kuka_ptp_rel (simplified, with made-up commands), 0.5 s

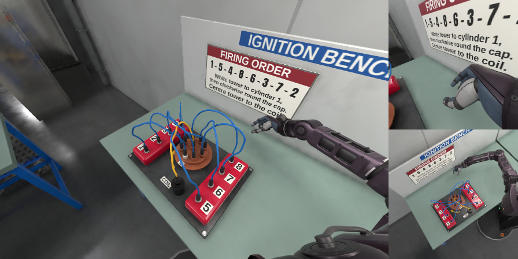R joints 15 76 -25 93 88 -27 46, 521 -374 965, 32 64 -70, 88 -48 -3, 17, tips 12 18 105, 13 60 106, 5 37 62, -8 34 55, -18 33 50. Torso joints 703. Base. Camera 129 -21 1425, 68 -15 -72, -22 -98 0

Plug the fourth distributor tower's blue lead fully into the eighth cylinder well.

END
